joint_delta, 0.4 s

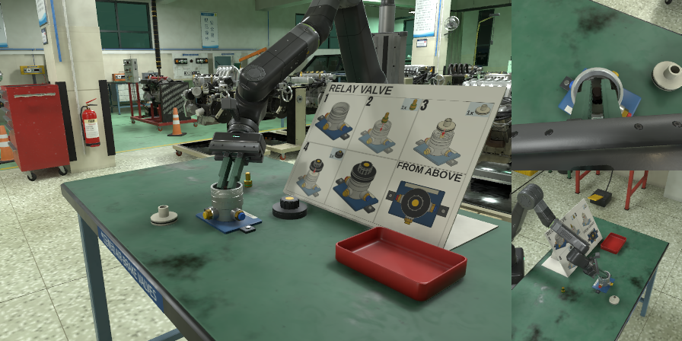R joints 32 40 79 53 27 109, 630 -305 876, 73 -3 -68, -3 -100 0, 12. Torso joints 354. Camera 1350 -21 1111, -92 -28 -26, -29 96 -3

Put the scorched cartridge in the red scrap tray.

R493469492440521572488
